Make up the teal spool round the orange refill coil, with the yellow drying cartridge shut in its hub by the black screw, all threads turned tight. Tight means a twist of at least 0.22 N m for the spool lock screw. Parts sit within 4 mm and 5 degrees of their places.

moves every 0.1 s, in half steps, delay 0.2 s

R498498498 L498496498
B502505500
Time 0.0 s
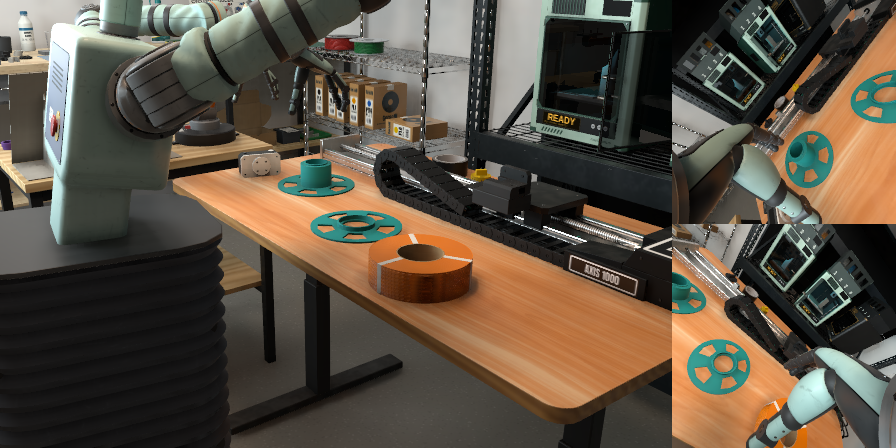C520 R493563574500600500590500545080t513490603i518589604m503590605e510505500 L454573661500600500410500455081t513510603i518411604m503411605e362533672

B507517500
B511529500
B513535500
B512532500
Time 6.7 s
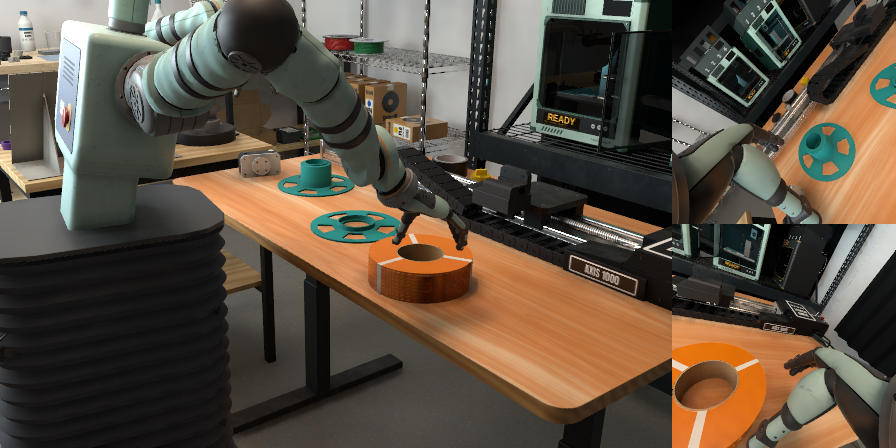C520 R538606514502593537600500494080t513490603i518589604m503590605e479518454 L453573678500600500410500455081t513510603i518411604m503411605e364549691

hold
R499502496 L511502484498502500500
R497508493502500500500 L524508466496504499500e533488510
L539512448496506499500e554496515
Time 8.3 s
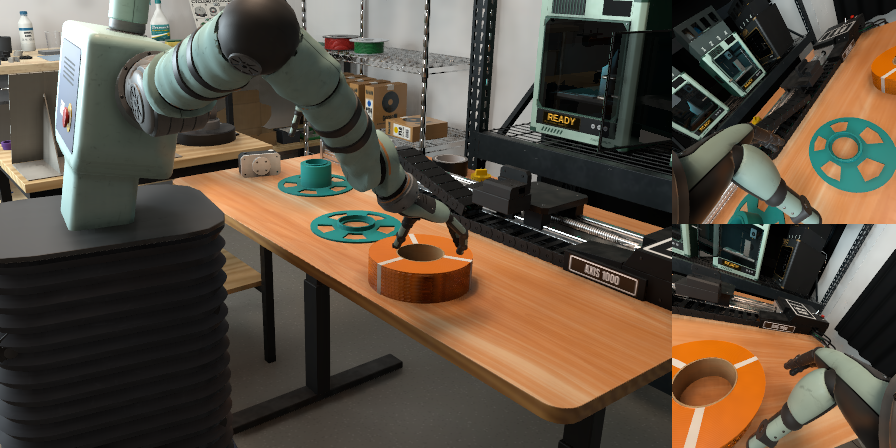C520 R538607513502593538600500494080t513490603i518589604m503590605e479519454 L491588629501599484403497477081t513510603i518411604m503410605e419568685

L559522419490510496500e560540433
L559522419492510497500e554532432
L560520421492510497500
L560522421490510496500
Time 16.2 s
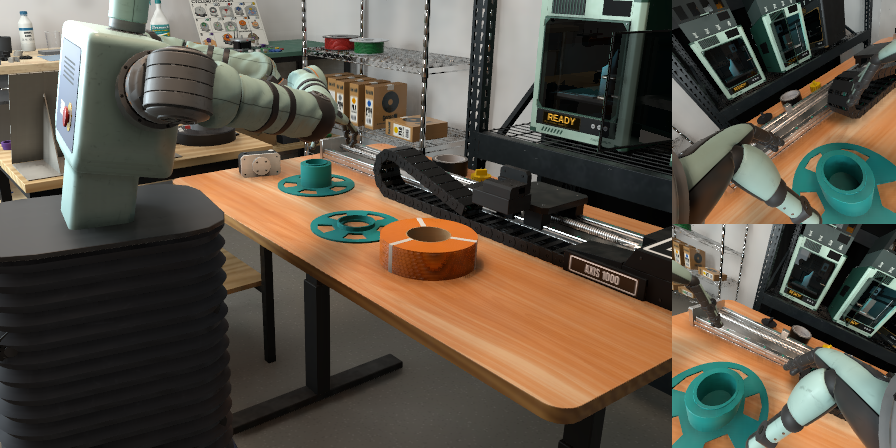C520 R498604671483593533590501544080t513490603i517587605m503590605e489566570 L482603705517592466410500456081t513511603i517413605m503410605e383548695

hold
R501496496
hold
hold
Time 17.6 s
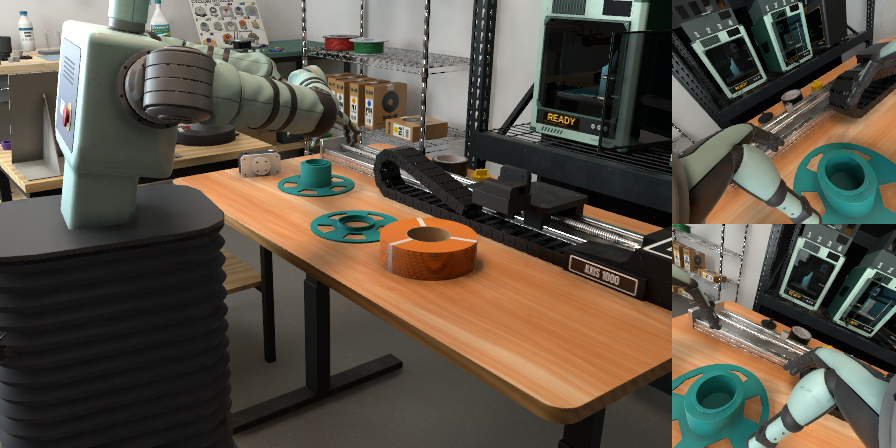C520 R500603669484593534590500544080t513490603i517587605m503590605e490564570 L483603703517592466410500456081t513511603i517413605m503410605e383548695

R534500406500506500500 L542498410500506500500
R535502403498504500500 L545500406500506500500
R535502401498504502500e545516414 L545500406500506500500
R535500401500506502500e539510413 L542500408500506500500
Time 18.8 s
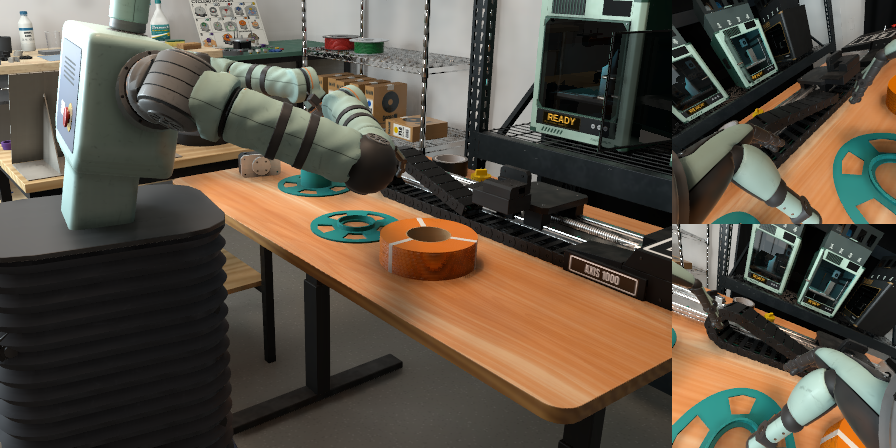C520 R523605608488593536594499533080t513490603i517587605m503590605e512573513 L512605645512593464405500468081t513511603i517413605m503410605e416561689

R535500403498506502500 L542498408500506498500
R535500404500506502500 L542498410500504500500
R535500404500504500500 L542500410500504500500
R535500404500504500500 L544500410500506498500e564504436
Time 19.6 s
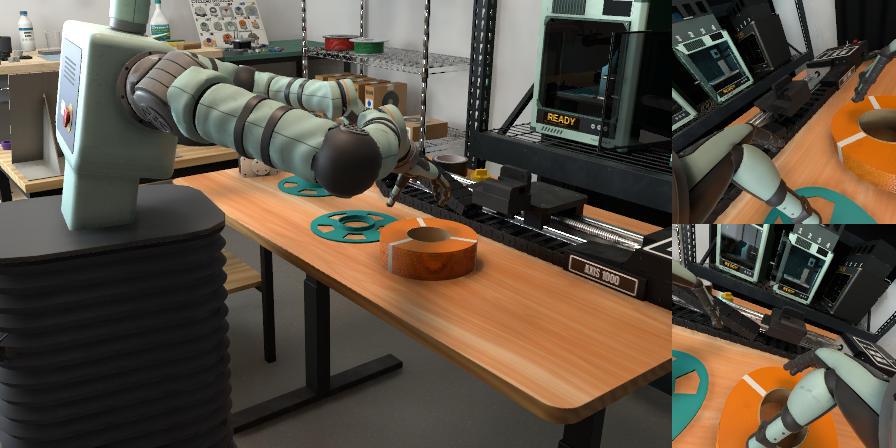C520 R541607562491593536597500525080t513490603i517587605m503590605e501558469 L534607602508593464403500477081t513511603i517413605m503410605e449567660

R531500412500504500500 L526498442500504498500
R530498418500504500500 L517498462
R523498437 L507498483
R513498460498502500500
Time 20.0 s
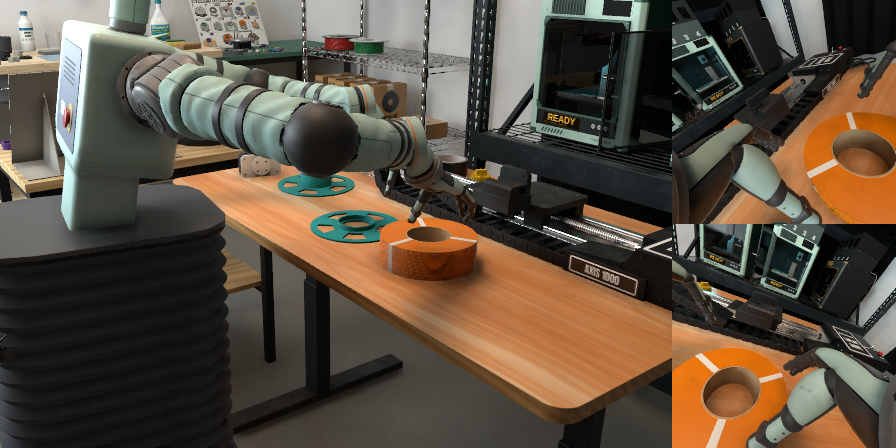C520 R548607545492593537598500522080t513490603i517587605m503590605e495551460 L540607589507593464402500480081t513511603i517413605m503410605e456567649

R505498481498502500500 L498496502
hold
hold
R496496501
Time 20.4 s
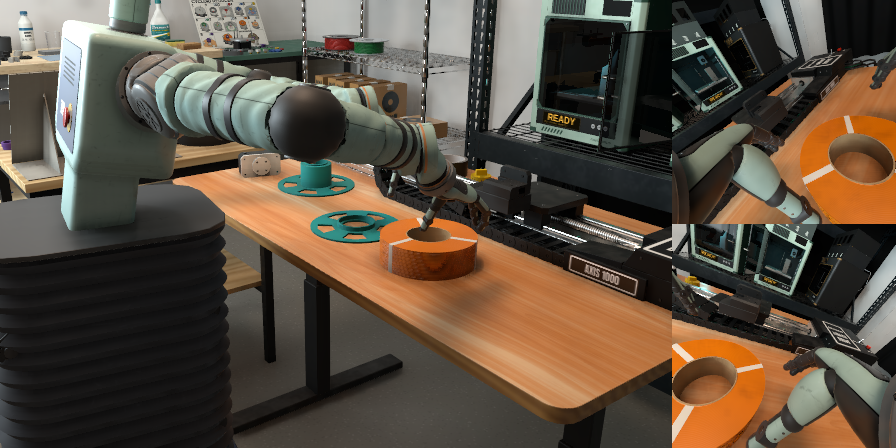C520 R551607537493593537598500521080t513490603i517587605m503590605e491545457 L541607587508593464402500480081t513511603i517413605m503410605e457567647

hold
hold
L495496503
R495496505 L495496505
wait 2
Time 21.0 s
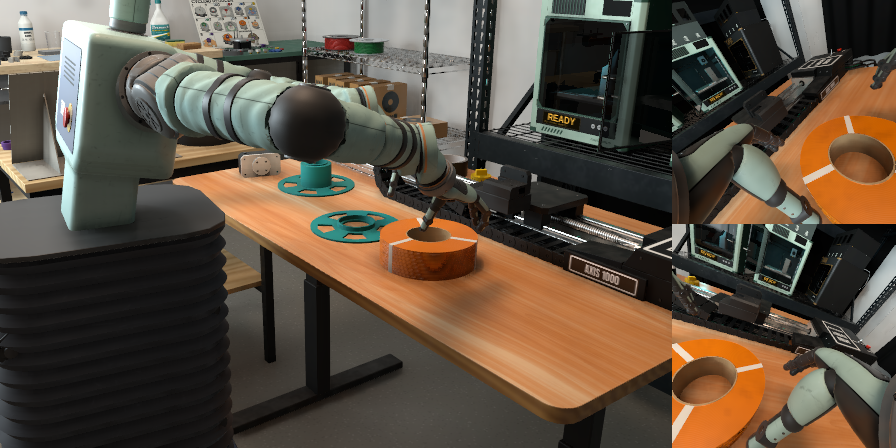C520 R551607537493593536598500520080t513490603i517587605m503590605e491545457 L541607588508593464402500480081t513511603i517413605m503410605e457567647

hold
R498514502 L498514500
R497534504 L498534500498502500500
R499546504 L498546500
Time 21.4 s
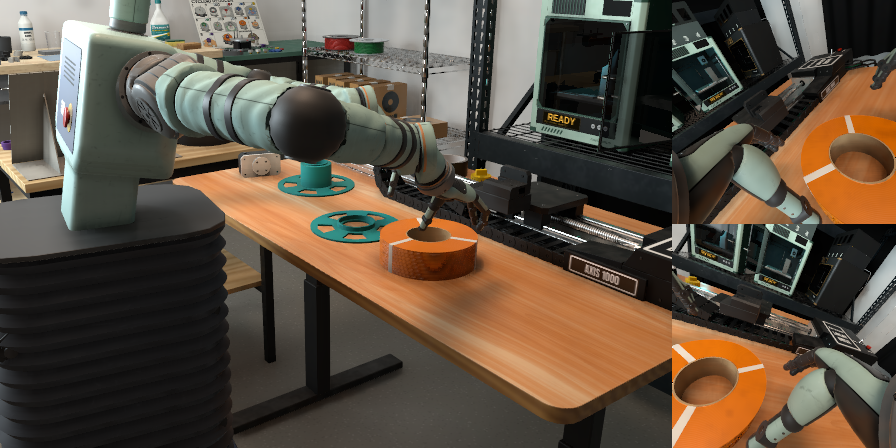C520 R551608537493593537598500521080t513490603i517587605m503590605e492545457 L541608588508593464402500480081t513511603i517413605m503410605e457567647

R497552504500502500500e508540512 L500552500
R497554506e508538512 L498554498
R495550505e504544511 L497550495
R495536507e504536511 L497538493
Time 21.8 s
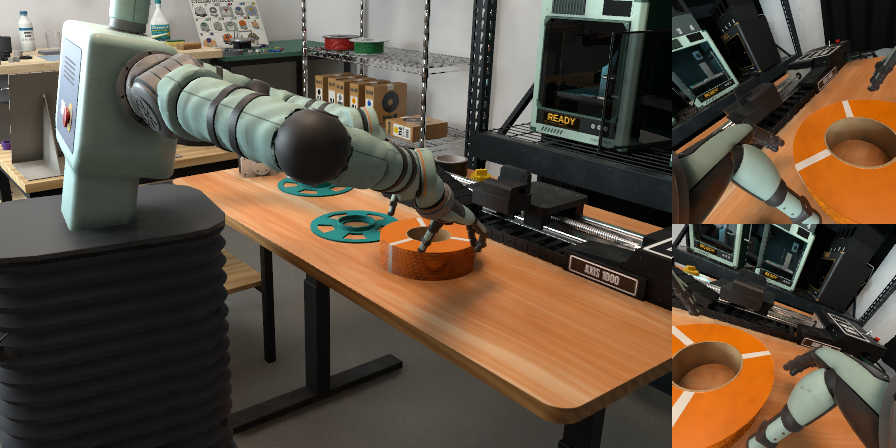C520 R551619538492593537598500520080t513490603i517587605m503590605e493552458 L541619587507593463402500481081t513511603i517413605m503410605e455572645

R496522511e504528511 L498524487
R495508517 L500510486
R493500519 L501500482
R495496519 L501496482
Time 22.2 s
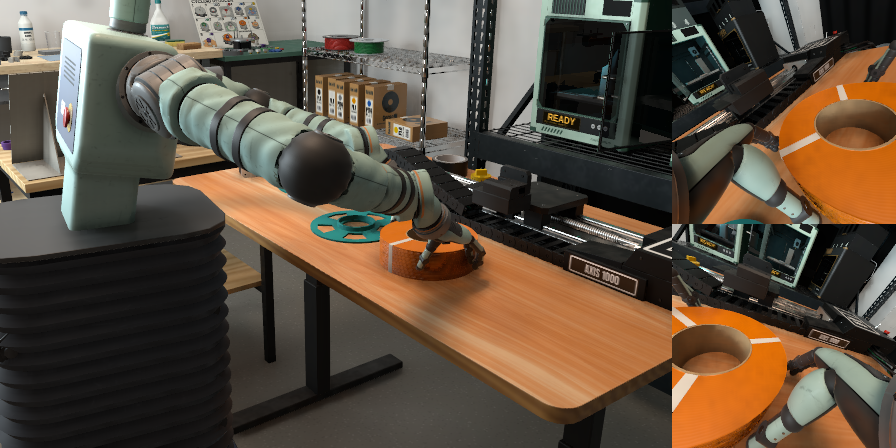C520 R550627540492593537598500520080t513490603i517587605m503590605e493560460 L541627585507593463402500480081t513511603i517413605m503410605e455576641

R495496519 L499496482
R493496515i502502499 L499496484i502498499
Rt505501501i503502500 Lt505499501
Ri505502500 Lt507498501
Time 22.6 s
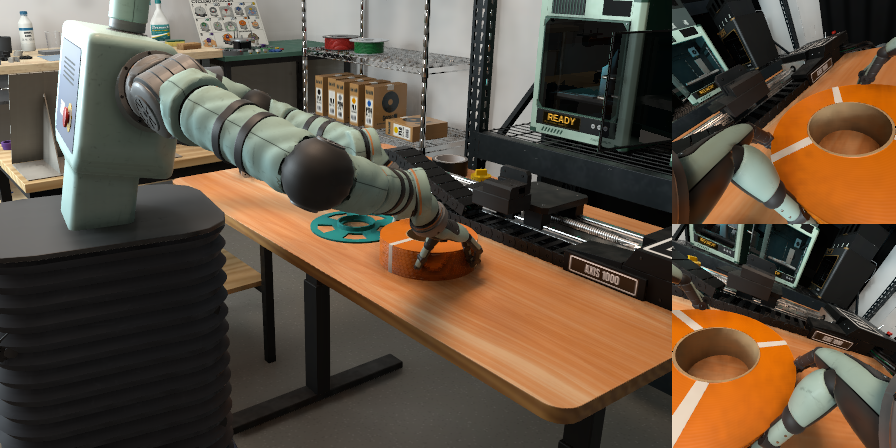C520 R550627543493593536598500519080t508488602i514588604m503590605e494562462 L542627583508593464402500480081t508512602i514412604m503410605e456576638

Rt507502501i506501500 Lt508497502i505498500
R494494509t509503501i506500500 L496494489t509496502
R494484509t509503502 L496484489t509496502i506497499
R494470509t509503502i506499501 L498470489t511496502i506498500
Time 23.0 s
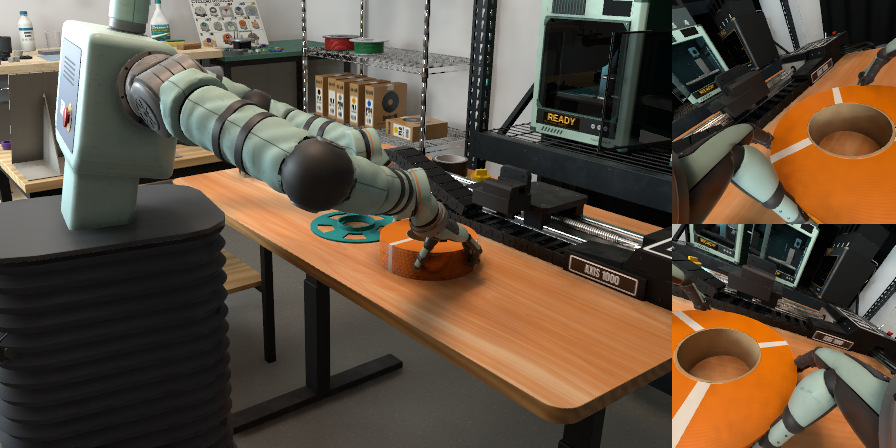C520 R550627543493593537598500519080t508488602i515591603m503590605e494562462 L542627583508593463402500480081t508512602i514412604m503410605e456576638

R494448511t510504502i506498501 L496448489t512497502i507499500e512472502
R487432514 L491430492t513496502i507500500
R474430532t511504502i507496502 L478428510i507502501
R460438554t511504501 L462438532t514497501i507503501
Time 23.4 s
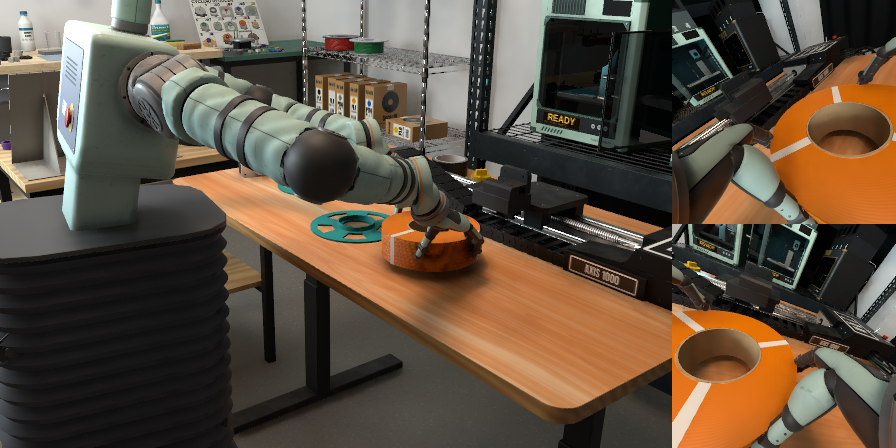C520 R550621543493593537598500519080t509488603i515592603m503590605e494559461 L542621583508593463402500480081t508511603i516408603m503410605e456574640

R449456570t512504501i507494502 L451456548t514497501
R442476579t513504501i507493502 L445476558t514497501i507504502
R441484583i507493502 L445484562
R443486586t513505502i507493503 L447486562t513496501i506505502e458490566
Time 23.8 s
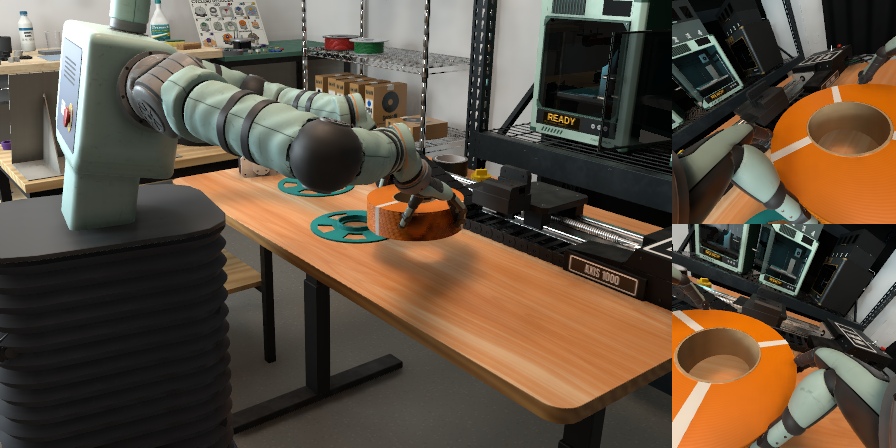C520 R542611553493593536598500519080t510488602i517592603m503590605e496556463 L534611593508593464402501480081t511511603i517408603m503410605e452570653

R444486588t513506502 L448486564t514496501i506506502
R444486588i507493503 L450486565
R446486588t514508502i506492503 L452484567t514494502i506506502
R448488590t514509502i506491503e531534591 L454486567
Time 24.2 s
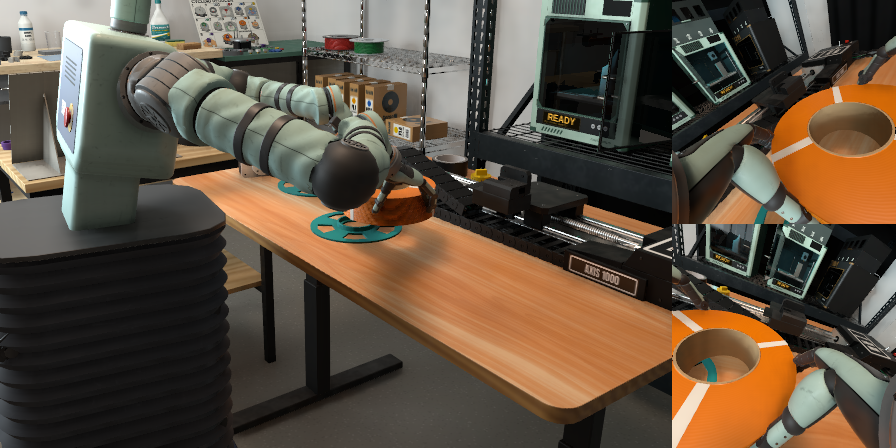C520 R532610570493593536598500519080t511487602i518592603m503590605e502566473 L523610610508593464402501480081t512512602i518409603m503410605e441570669

R452486593t514511503 L458486568t514493502i506506502
R454486591t514512503i506491503 L460486568t515492502
R454486591t515512503 L460486568i506507502
R454486591i506490503 L460486568
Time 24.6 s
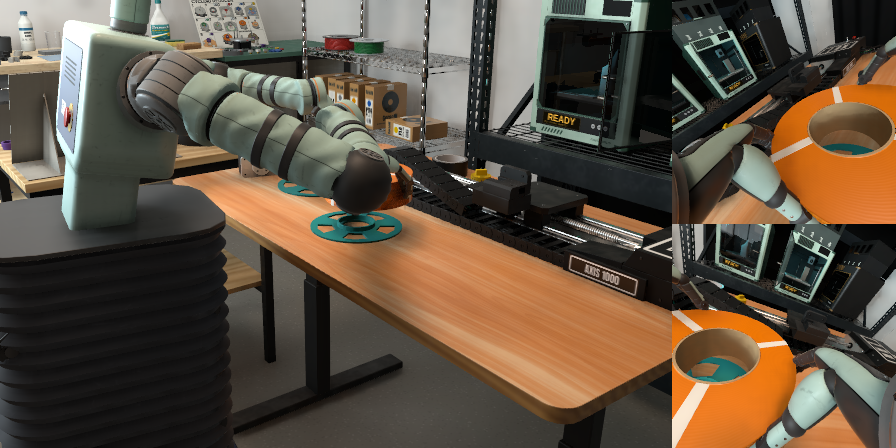C520 R522608588493593536598500519080t511487602i518591603m503590605e508573491 L514608628508593464402501480081t512513602i518409603m503410605e428567681

R454486591 L460486568t515492502i505508502
R454488591i505489503 L462486569t515491502
R456488592t516511502e493502602 L462486569
R456486590e489496600 L464486567t515490502i506509503
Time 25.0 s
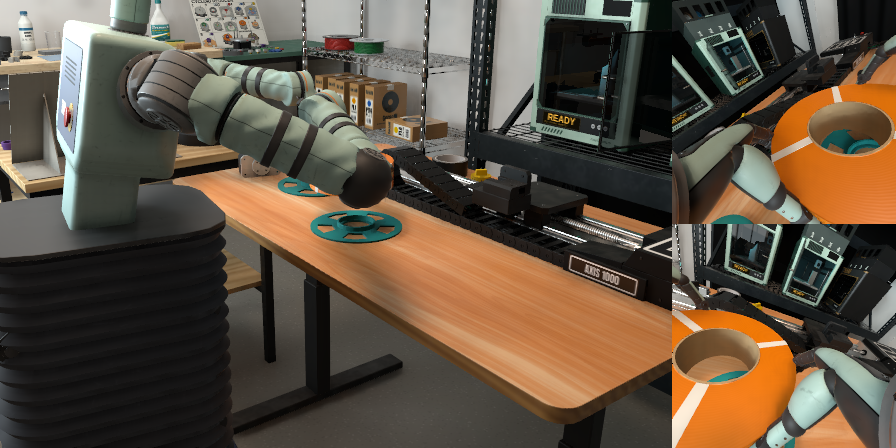C520 R514607606493593536598500519080t511487602i518591604m503590605e510578511 L505607646508593464402501480081t512512602i518409603m503410605e414562690

R456486590t515510502i505489503e483496597 L466486567i506511503
R460486591i505488504e477494596 L466488567t515489503i505513504
R462486591t514508502i505487504e472488593 L470486570i505514504
R464488591t514507501e468484590 L472486568t514488503i505516504
